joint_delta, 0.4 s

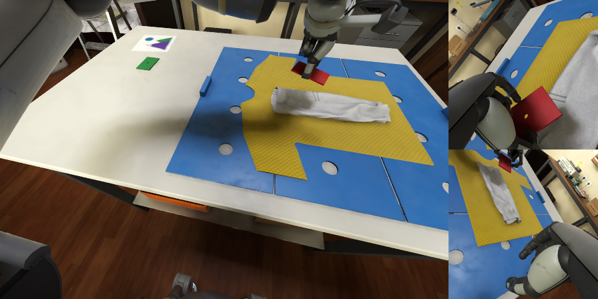R joints 148 99 -74 105 112 -80 -27, 603 -460 944, 0 0 -100, 81 58 0, 17, tips 12 18 105, 13 60 105, 5 37 62, -8 34 55, -18 33 50. L joints 153 12 -94 92 70 -69 63, 769 -110 886, 0 0 -100, -92 39 0, 28, tips 14 -12 91, 14 -68 92, 6 -37 54, -9 -36 48, -18 -34 43. Torso joints 28. Head 12 57. Camera 390 15 1083, 53 12 -84, 21 -98 0

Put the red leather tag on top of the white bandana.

R499500499500500501499500t500499500i500500500m500500500r500500500l500500500 L476354472399444414703485t500491498i501511497m500500500r500500500l500500500
